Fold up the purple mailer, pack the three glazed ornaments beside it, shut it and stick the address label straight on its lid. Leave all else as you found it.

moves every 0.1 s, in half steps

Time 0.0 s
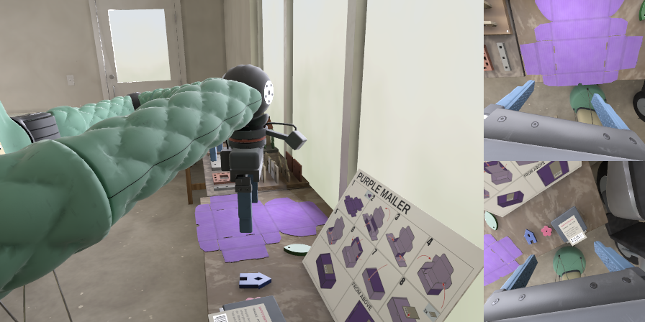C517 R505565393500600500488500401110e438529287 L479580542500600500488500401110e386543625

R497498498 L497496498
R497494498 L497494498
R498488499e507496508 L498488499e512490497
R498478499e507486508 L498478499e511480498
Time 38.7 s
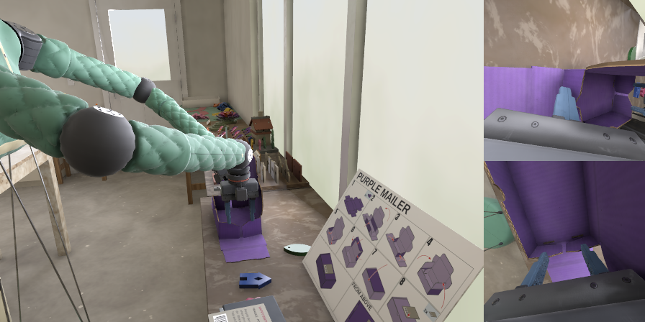C517 R499621498500600500598499518062e440528391 L495629556539581456497453412000e388530657

L504498448504500485500e519524475
L517498448502502484500
L531498453502500484500
L535500464502500487500
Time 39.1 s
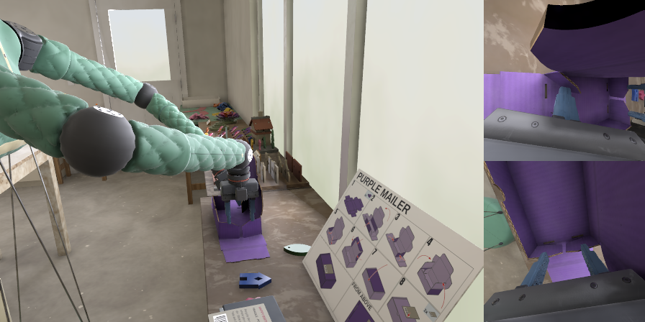C517 R499621498500600500598500518062e440528391 L499629547547577457492455411000e390535652

L529498479503500490500
L504496495500500497500
L476498512498500506500
L463496529499500512500
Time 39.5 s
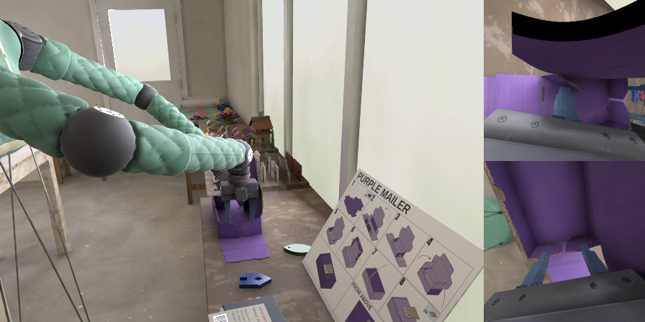C517 R499621498500600500598499518062e440528391 L499630547548577457492456411000e390537651

L464496538499500514500
L474498541498500516500e502464517
L483498545499500517500e509464512
L484494551509496524500e514466505
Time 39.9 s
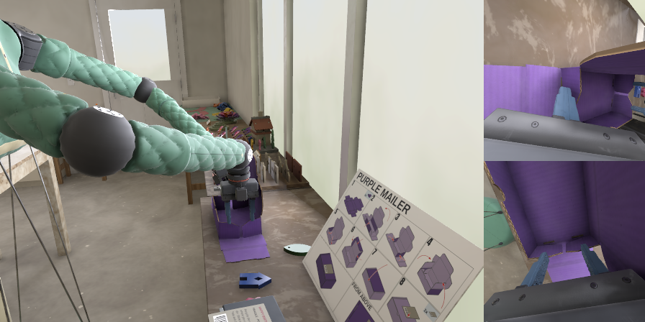C517 R499621498500600500598499518062e440528391 L494629557538582458498455411000e389529656

L478492559521492531500e520466500
L474488563529492535500
L472492569532494534500
L472494577533494530500
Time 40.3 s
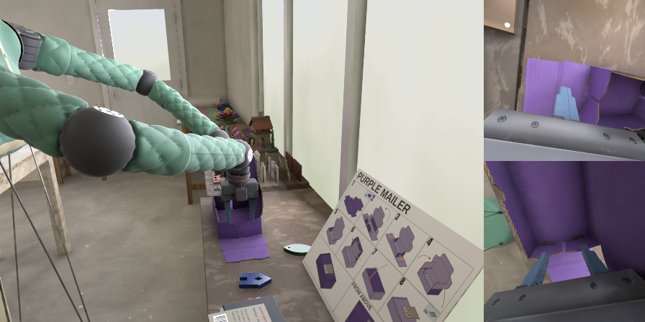C517 R499621498500600500598499518062e440528391 L489628570520595475511472405000e391521658

L471498581534496528500e524476491
L473504578532498527500e524482488
L476512567529498522500e525494484
L482524544518498513500
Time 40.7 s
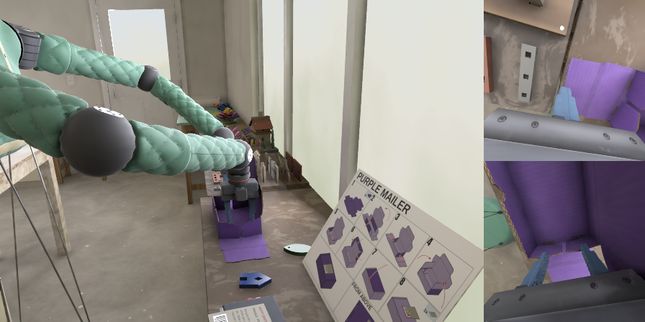C517 R499621498500600500598499518062e440528391 L483630588501600499517499401000e394517657

L491528521
L495520506
L497508500
hold
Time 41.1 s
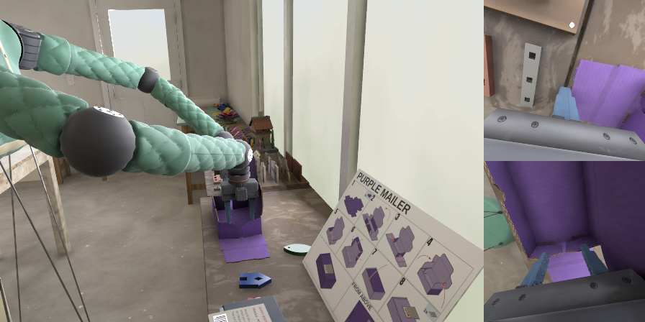C517 R499621498500600500598499518062e440528391 L483634589500600500517500401000e394518657

hold
hold
L498504496
L498510493
L500508487
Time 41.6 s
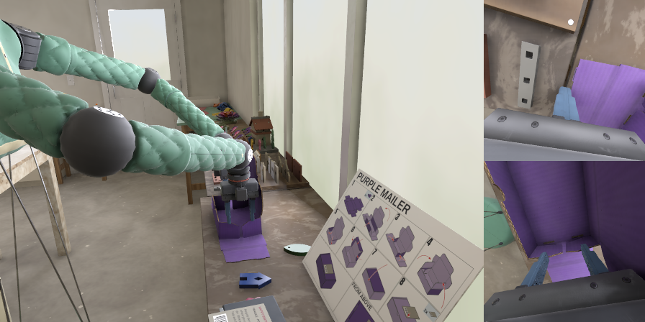C517 R499621498500600500598499518062e440528391 L482636589500600500517500401000e394519656

L501500483
L501500486
L501498486
L500492487
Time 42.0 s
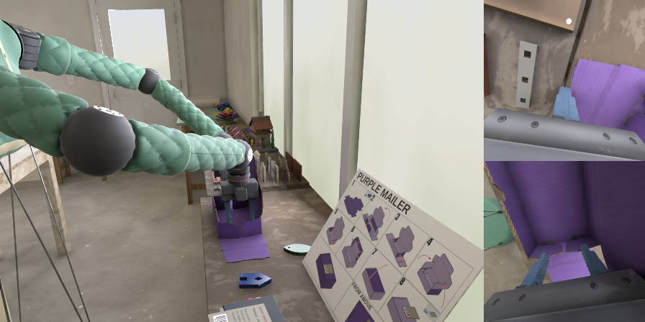C517 R499621498501600500598499518062e440528391 L482636588500600501517501401000e395520655

L501484486
L501476486
L501472483
L501468478
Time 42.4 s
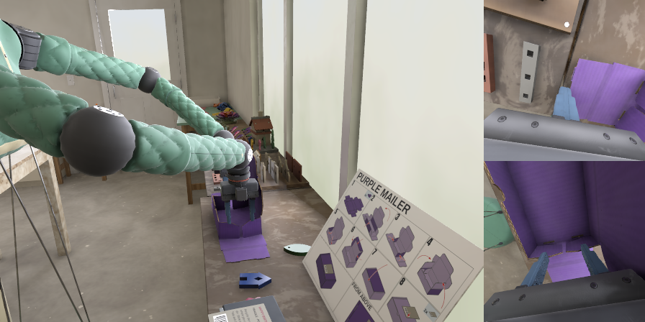C517 R499621498501600500598499518062e440528391 L483632588500600502517502401000e395518656

L503468477e513492492
L503470472e514492491
L504472468e517496488
L503472462
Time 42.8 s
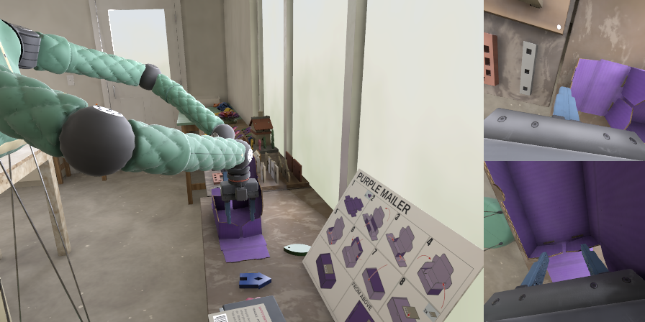C517 R499621498501600500598499517062e440528391 L483625584500600501517501401000e396515656

L506476456
L505484454
L508490450
L506500452
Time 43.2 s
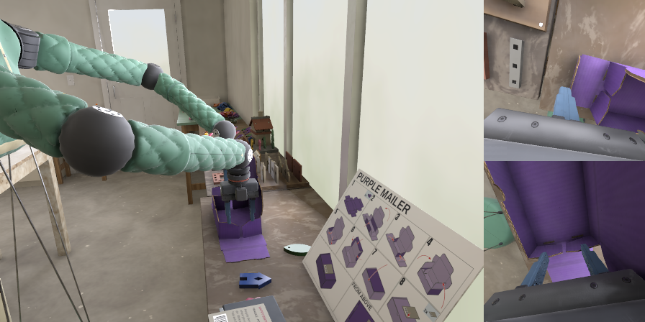C517 R499621498501600500598499517062e440528391 L485621574500600500517500401000e399514653

L504506465498500499500
L497506508494500498500
L490504550487500498500
L485506569478500496500e449500541
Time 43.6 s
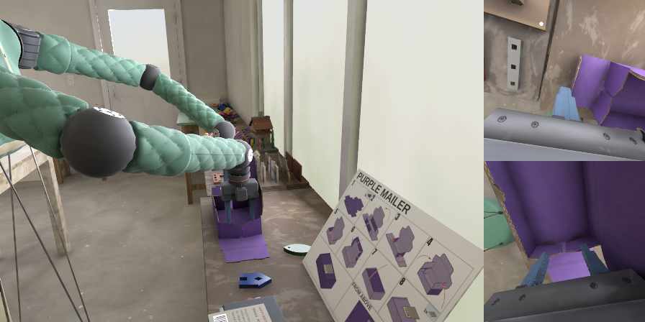C517 R499621498500600500598500517062e440528392 L484622579501600493517493402000e396515656

L486514568472500494500
L489532544463500492500
L493546522458500493500
L498548503459500494500
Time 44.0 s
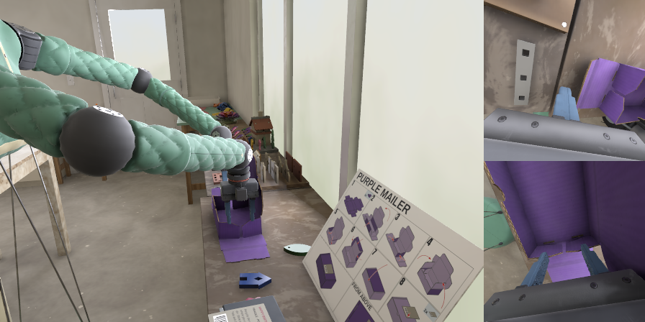C517 R499621498501600500598499517062e440528391 L482629587505595469516469406000e383519664

L502540494465500493500
L500520493481500495500
L498506496494500498500
hold
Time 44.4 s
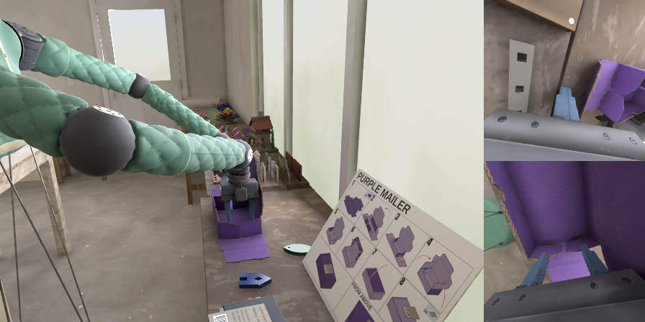C517 R499621498500600500598499517062e440528391 L483635587508588454515453413000e380525664

hold
hold
hold
L506496469e523508483
L512496441e539512472
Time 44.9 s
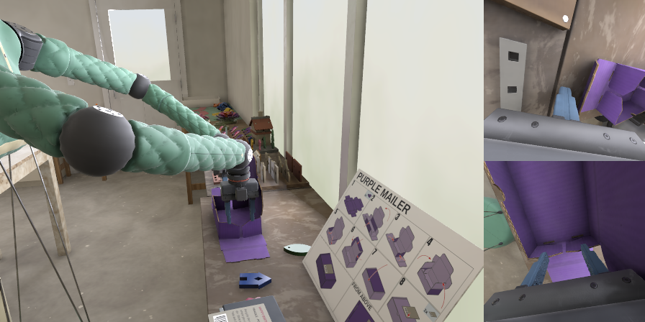C517 R499621498501600500598499517062e440528391 L484634583508588454515453413000e381525663

L512496434500500500500e539514469
L507494445e533514473
L504486465
L502478481498500499500
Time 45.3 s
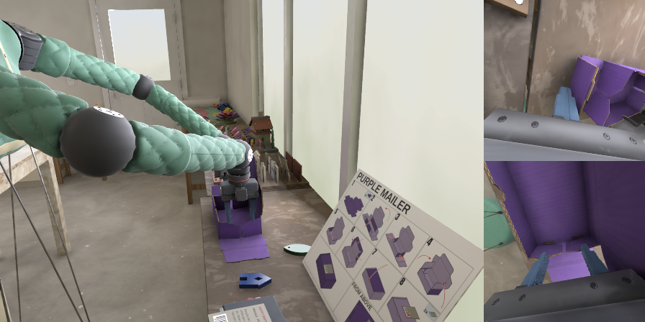C517 R499621498500600500598500517062e440528391 L485633574508588454515453413000e386526659

L501472486494500498500
L502468481488500499510
L501466478487500498509
L501470478485500496524
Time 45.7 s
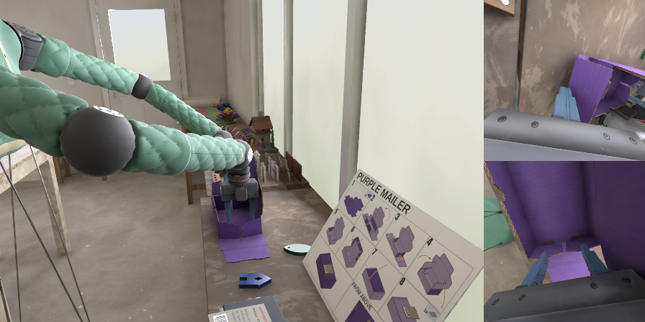C517 R499621498501600500598499517062e440528391 L486626571509584447514446417007e384525661

L501476478482500497500
L501482478482500497532
L503488477482500497500
L503490472482500497519
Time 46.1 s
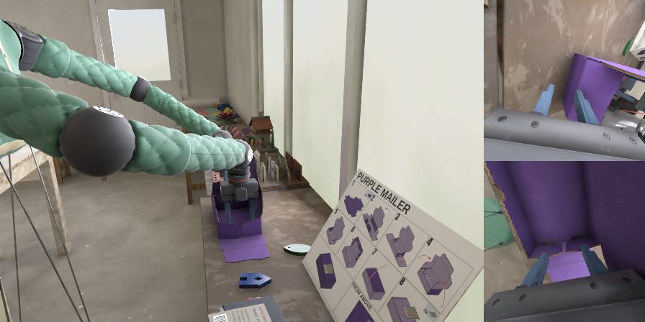C517 R499621498500600500598499517062e440528391 L487623566511577437513436425049e382528661

L505488466482500497500e507524485
L505486461485500496505
L506486456
L504488452499500502495
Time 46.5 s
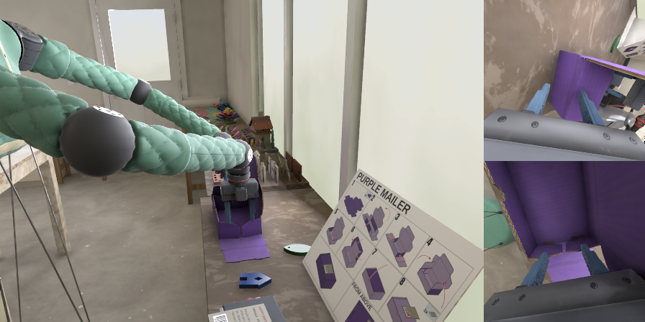C517 R499621498501600500598499517062e440528391 L488621558512571430511429430055e382532659

L506492452509500502500
L504500458520500503490
L504504468526500505500
L503508480529500505500e555472471
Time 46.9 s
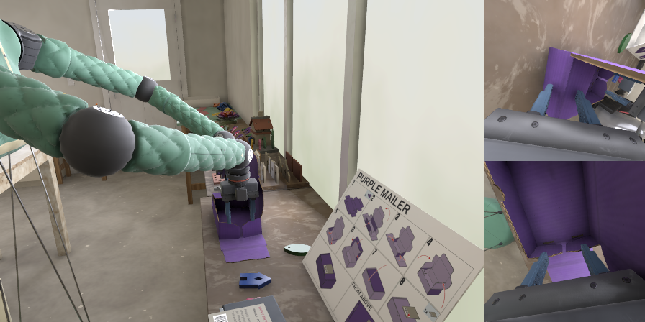C517 R499621498501600500598499517063e440528391 L489621551510580441514441421045e391528655

L501506488522500504500
hold
L497502500503500500500
hold
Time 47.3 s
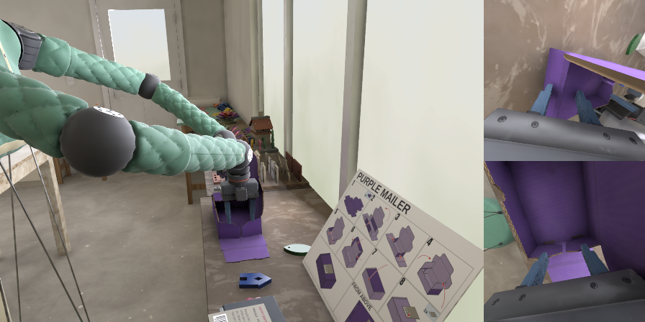C517 R499621498501600500598499517063e440528391 L490622550509584447514446417045e395525653

hold
hold
L503498500504490488503
L509496502508482473500e498482509
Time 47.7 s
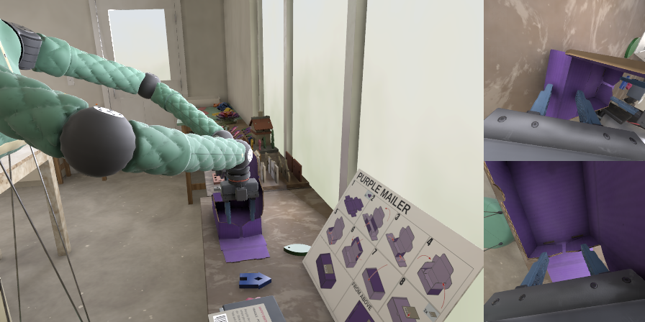C517 R499621498501600500598499518063e440528391 L490622550513585448515447417045e394525654

L510494503507480468500e497482510
L510492503505480466500
L509494502509482469496
L507502500522486474500
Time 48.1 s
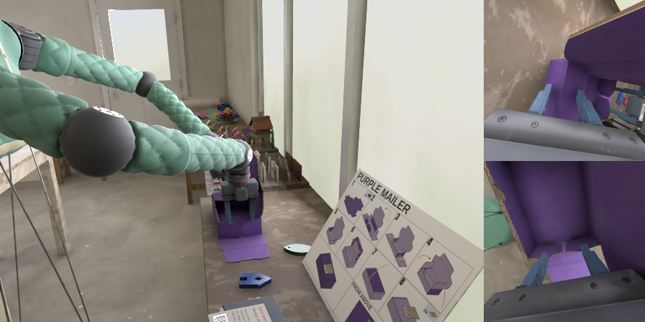C517 R499621498501600500598499518063e440528391 L492621551543580459514449415048e390523657

L508508499537488481500
L511512498540488480496
L513514500536488479500
L510516500534490478496
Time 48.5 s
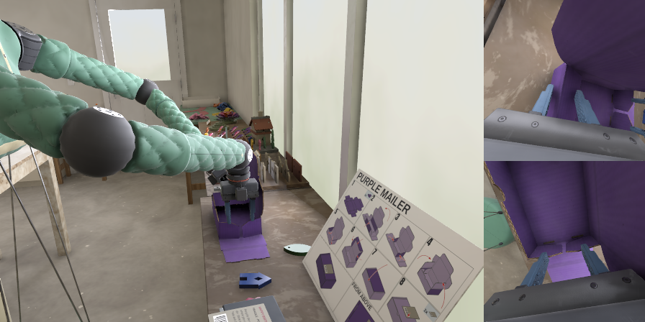C517 R499621498500600500598499517063e440528391 L495624551558580485516471405038e391531653

L509516502537494478500e525534461
R496516499 L509516502539496482496e531528459
R496510499 L509514502541496483500e534528455
R497504498 L507514500534498491500
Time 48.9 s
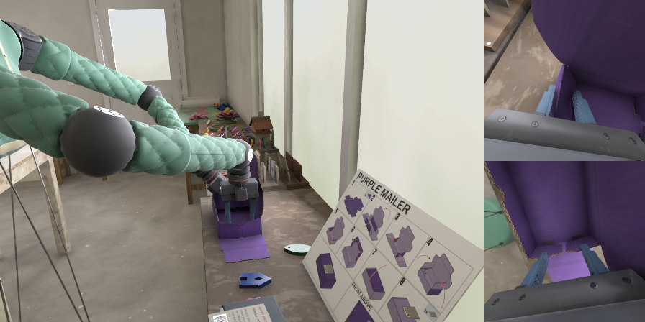C517 R499621498500600500598500517063e440528391 L497627551568573506516493402034e396538646

R495500496e503500510 L503510502528500499496
R494498498 L498502506523500503500
R496500499 L496498509520498503496
L493498512
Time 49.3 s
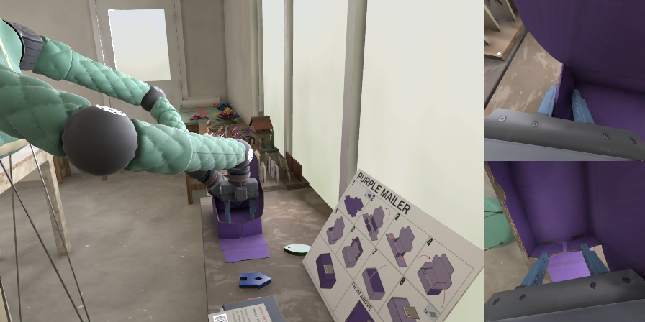C517 R499621498500600500598500518063e441527391 L497628553568571518516510402030e400538642

L493500515
L496500512
L499500504502500501496
hold
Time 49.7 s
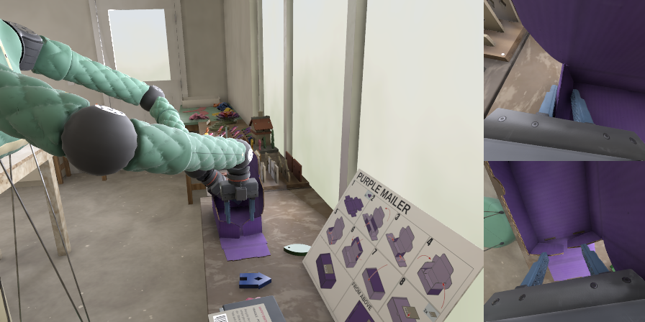C517 R498621498500600500598500518063e441527391 L497628555568571519516511402028e399538643

L498504499502500501496
L498508499
L498514499
L498520499504498501496
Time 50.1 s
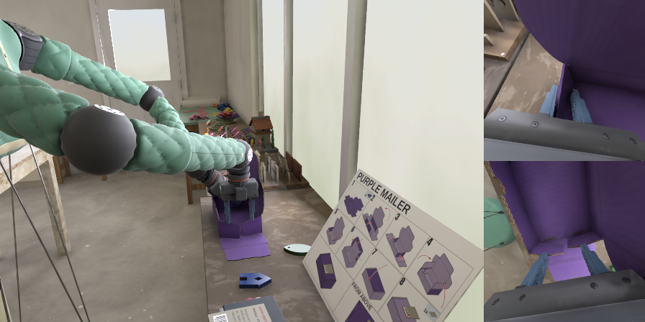C517 R498621498500600500598500518063e441527391 L497629555568571519516511402026e399538643

L497526498e514512478
L498530496502500501496
L498532496502500501500
hold
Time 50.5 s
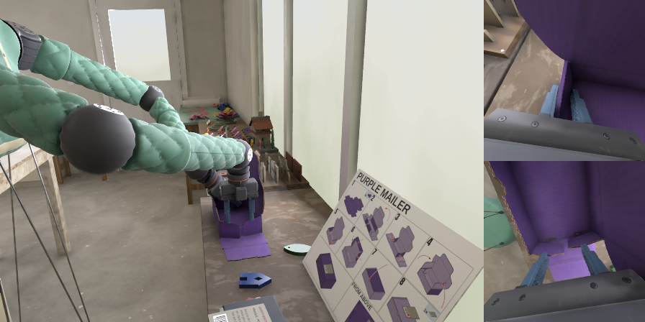C517 R498621498500600500598500518063e441527392 L496631556565573520517511402025e399538642

L499528494
hold
hold
L501518496502500494490
L497512498503498492500
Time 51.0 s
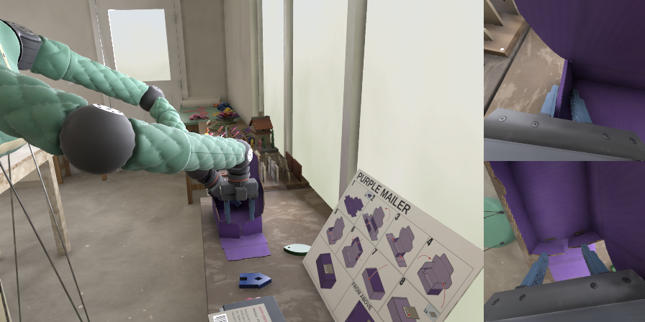C517 R498621498500600500598500518063e441527392 L496631556565574520517512402025e400538642

L497504500
L497500500503500492490
L497498500503500492490
L498498499504502491490
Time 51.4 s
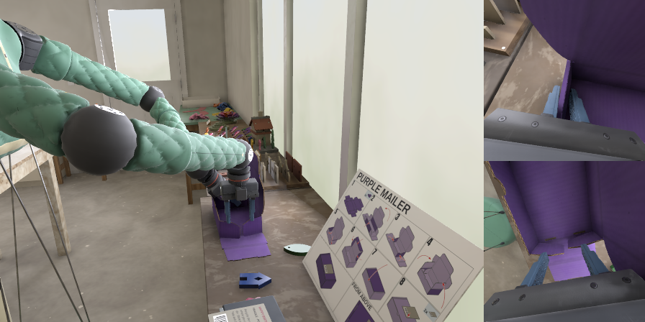C517 R498621498499600500598501518062e441527391 L496631556564574520519510402019e399538643

L498502499506502492491
L498508499508502493491
L498514499508500493492
L498518499508500493492
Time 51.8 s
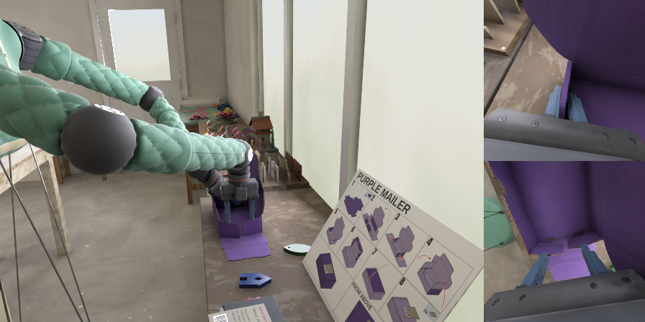C517 R498621498500600500598500518063e441527391 L496631556564574519518509402015e398538643

L498520499508500493493
L498520499508500493493
hold
hold
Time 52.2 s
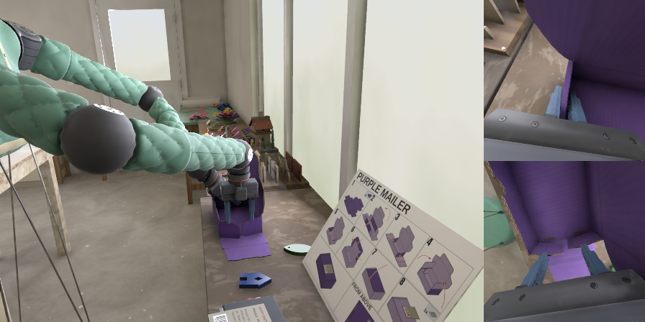C517 R498621498500600500598500518063e441527392 L496631557565574518518509402013e398538643

hold
L498518496
hold
hold
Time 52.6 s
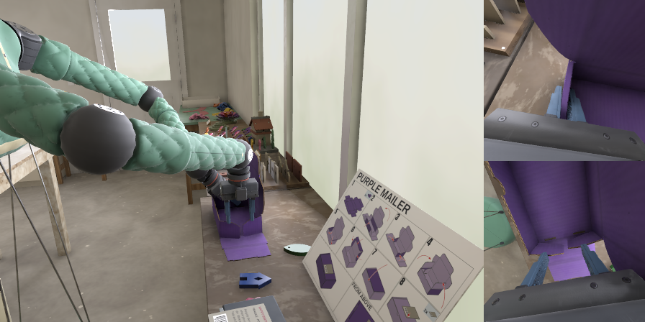C517 R498621498500600500598500518063e441527392 L496631557565574518518509402012e398539643

L498518496
hold
hold
L497526498509498494507e514516478
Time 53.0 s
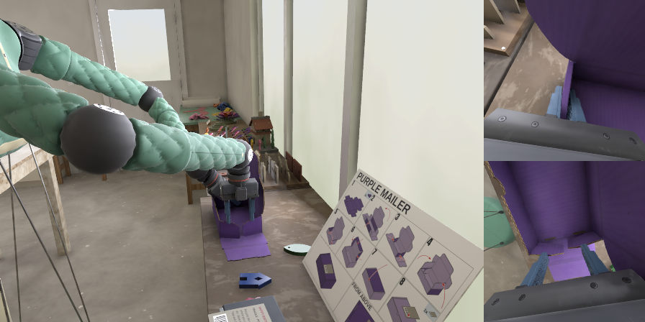C517 R498621498500600500598500518063e441527392 L496631557565574518518509402012e398539643

L498534499
L498540499
L498542499506500495507
hold
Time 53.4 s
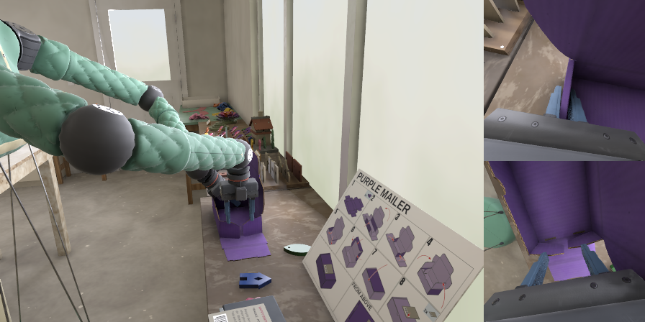C517 R498621498500600500598500518063e441527392 L496632557564575518517509402014e399538643

L500538500508498489510
L502536501514498485504
L502532504516500482500
L503536502513498482500
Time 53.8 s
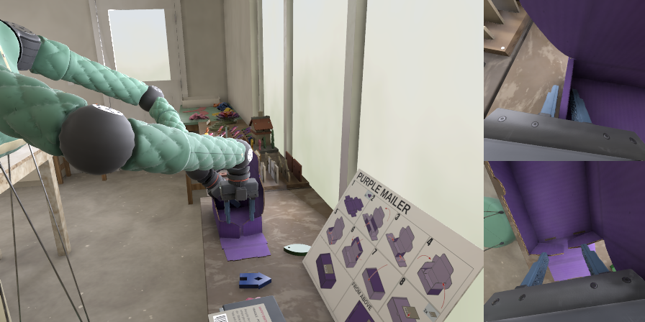C517 R498621498500600500598500518063e441527392 L496632557564575520516513402024e400538642

L500542503
hold
L501540506509494484503
L500530503505494486500
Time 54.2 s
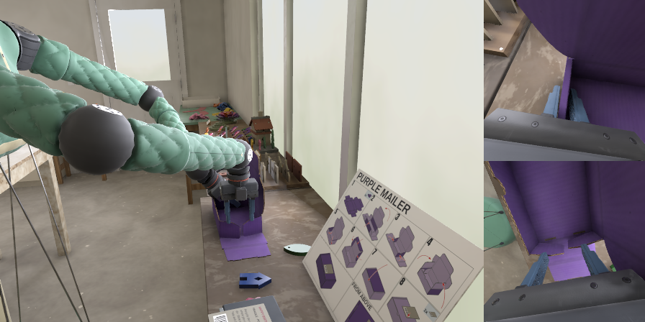C517 R498621498500600500598500518063e441527392 L496632557564574519515513402019e399538642

L499518502501494488507
L499506502502494487500
L500496503e504512488
L500494500
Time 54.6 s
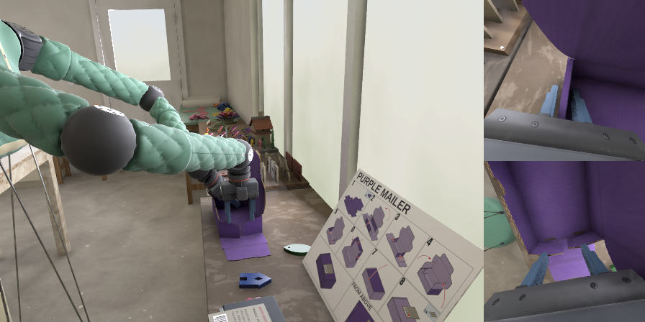C517 R499621498500600500598500518063e441527391 L496632557563575519517511402025e399538643

L500496500
L498498499
hold
hold
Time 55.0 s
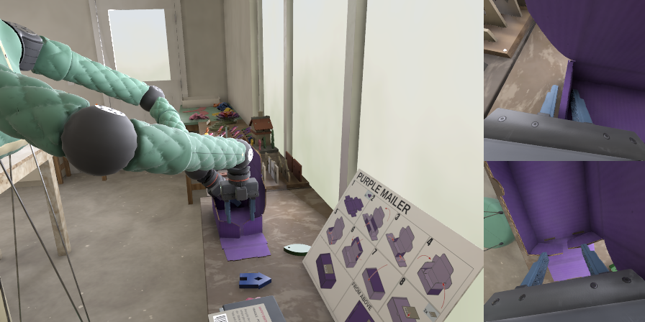C517 R499621498500600500598500518063e441527391 L496631557566573521518512402026e399538643

R497500498499500502500 L497500498501500496474
R497498498499500504500
R497498498499500504500 L497500498
R497500498
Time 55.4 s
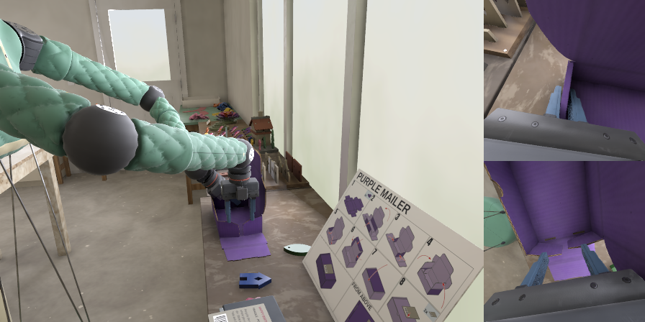C517 R499620498498600500598502518063e441527392 L496630557566572520518511402013e399538643

hold
L500504500
L500508500508498499500
L499514502
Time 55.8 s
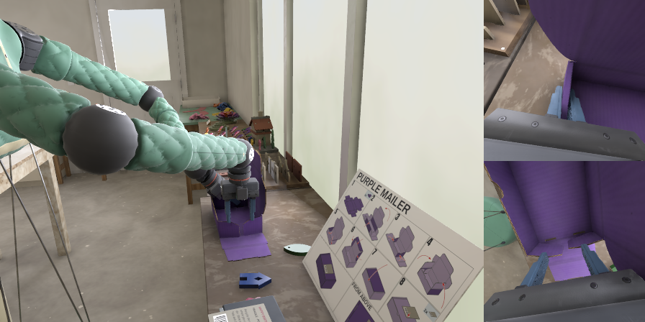C517 R499620498498600500598502518063e441527392 L496630557567572517517508402011e397538644

L499520502
L499526502
L499528502
hold
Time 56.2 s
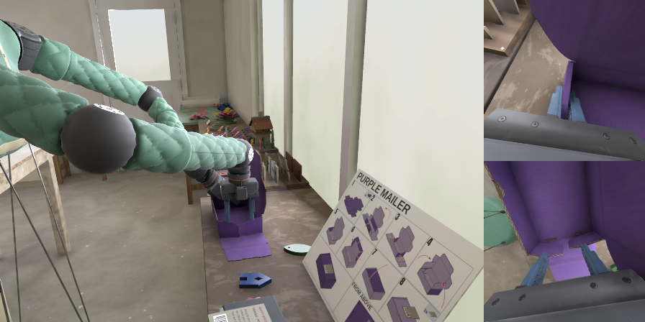C517 R498620498498600500598502518063e441527392 L496631556567572517517507402010e397539644

hold
L497532500513496500506
L496538499
L496544499
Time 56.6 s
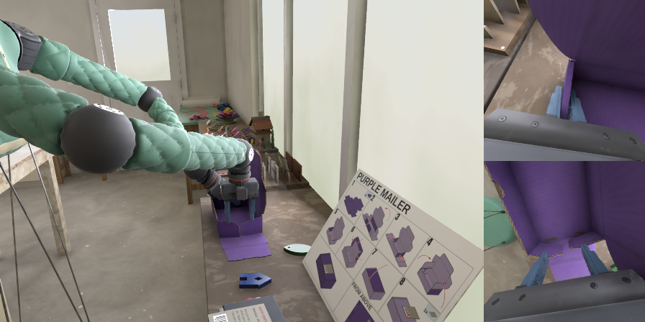C517 R498620498498600500598502518063e441527392 L496631557566573518517508402012e398539643

L496544499510496497506
L497544498
L498544499509496494500
L498544499
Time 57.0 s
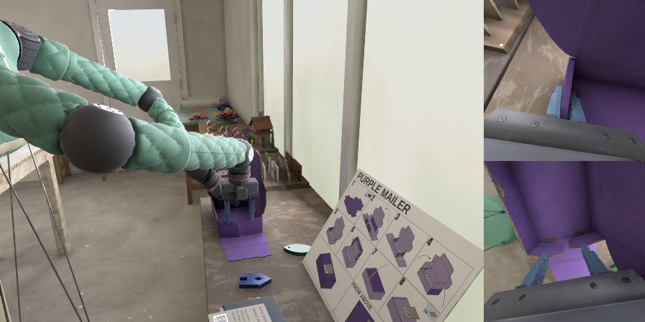C517 R498620498498600500598502518063e441527393 L495632557564575518517509402012e398539643

hold
hold
L500538503515496487510e513528470
L502534504519498485505
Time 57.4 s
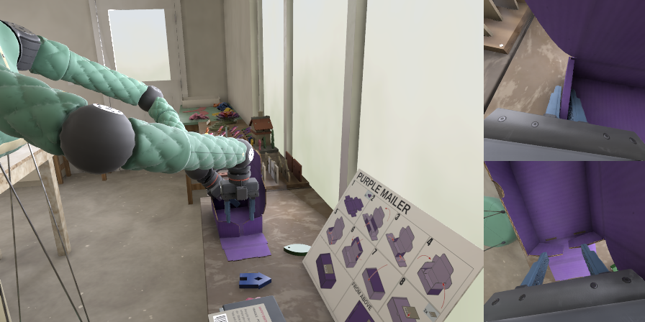C517 R498620498498600500598502518063e441527393 L495632557564575519516511402022e399538643

L502534504519496485500
L502532501512496484500
L501524498504496485500
L500516497498494489504
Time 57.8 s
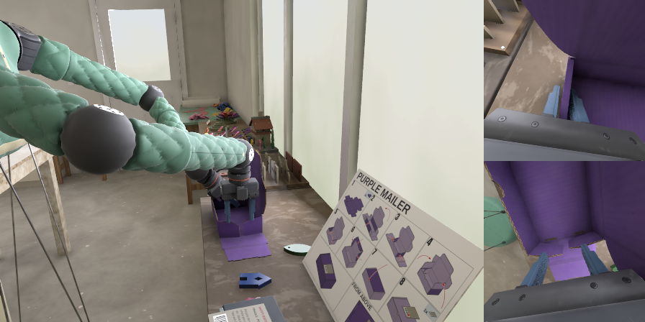C517 R498620498498600500598502518063e441527392 L495632557563575520516513402019e399538642

L500506497
L500496497
L500492497
L500492497
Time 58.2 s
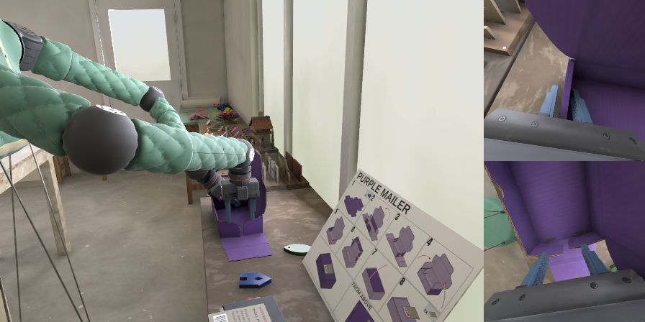C517 R499620498498600500598502518063e441527392 L495632557564574520518512402026e399539643

L498494496
hold
hold
hold
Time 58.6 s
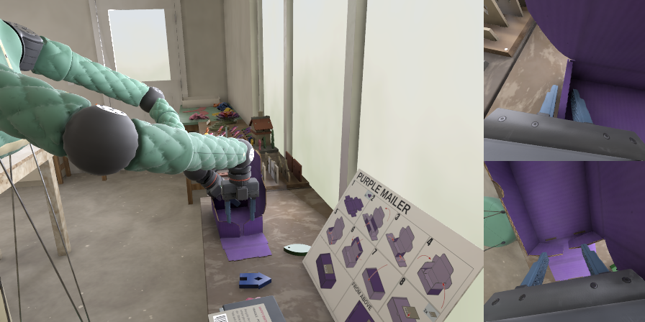C517 R499620498498600500598502518063e441527392 L495631557566572522519512403026e398539643

R501488488500506500500 L495482496494498505500
R505478476500518500477 L492466494487498518500e510472507
R507478458500546500500 L488456493484496528500e513462510
R506490439498572499462 L483456492482496537500e515462507
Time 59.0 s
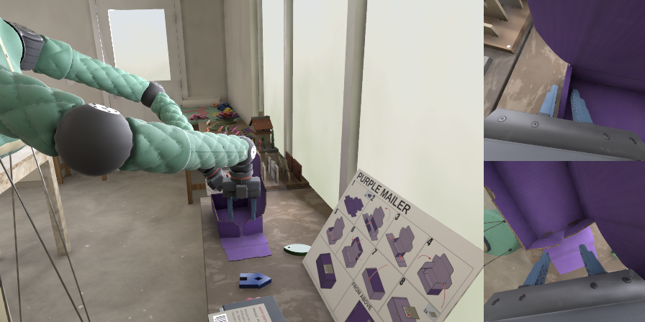C517 R500617491499600500600501493046e440526387 L493624556553583515520506402026e399534646

R506502429500584497500 L482460494484498541500e518464503
R508508433500584497480 L484466495486500542500e522466497
R510516440500584500500 L483474499486500545500
R512522444500586500492 L485478503486498545500
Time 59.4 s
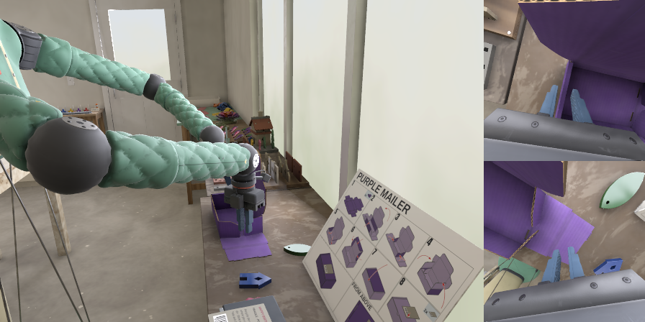C517 R503620477500600500575500434006e434529377 L490618556524597505519501402026e401526647

R513524447500586500500e482526487 L483490512489498544500
R512526448500582500495e484524491 L481498518491500541500
R511532453500568500500e485526496 L486508512493500525500
R507542458500552500500 L493516502498500509500
